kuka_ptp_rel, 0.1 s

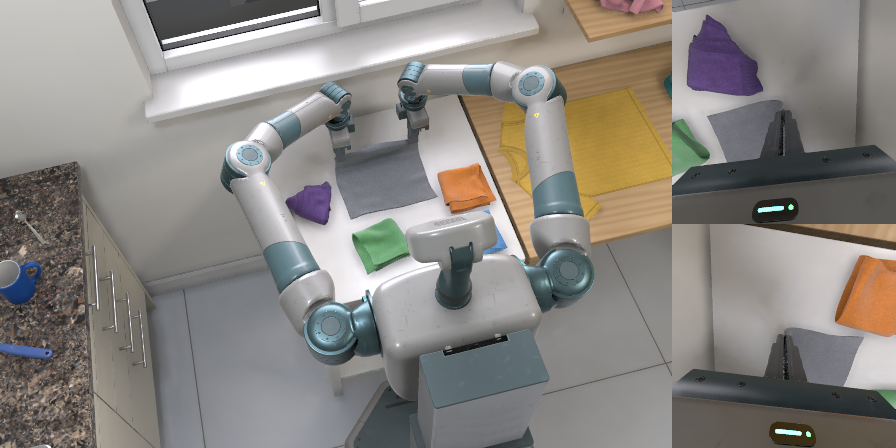R joints 104 17 -122 75 -72 65 141, 730 -114 850, 7 -1 -100, -100 -2 -7, 3. L joints 99 18 -112 75 -80 71 143, 725 97 850, 7 0 -100, 100 -3 7, 5. Torso joints 635. Base. Camera -530 254 2536, 52 -5 -85, -22 -97 -8

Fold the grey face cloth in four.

R: PTP_REL {A1 1.25, A2 1.00, A3 -0.55, A4 3.81, A5 -1.46, A6 -1.29, A7 2.70}
R: GRIP(4.1)
L: PTP_REL {A1 0.87, A2 1.02, A3 -0.30, A4 3.77, A5 -1.33, A6 -0.68, A7 2.46}
